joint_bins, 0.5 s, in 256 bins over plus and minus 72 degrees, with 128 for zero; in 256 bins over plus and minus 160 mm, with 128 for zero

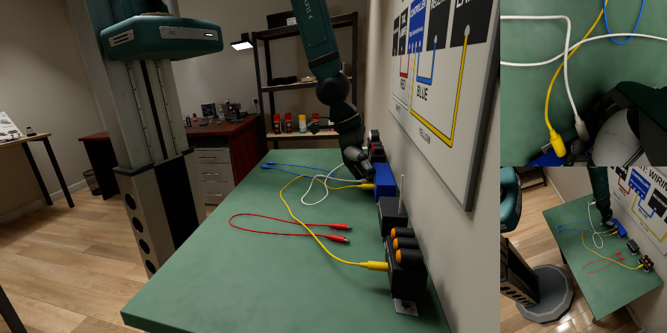R joints -12 81 85 -8 -117, 607 80 31, 65 -41 -64, -26 67 -69, 10, tips 18 29 106, 17 65 108, 6 43 70. Torso joints 936. Base. Camera 716 -506 298, -58 75 -33, 81 57 -12

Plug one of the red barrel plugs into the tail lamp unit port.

127 116 151 115 145 27 128 128 128 128 128 128 128 130 129 128 128 128 128
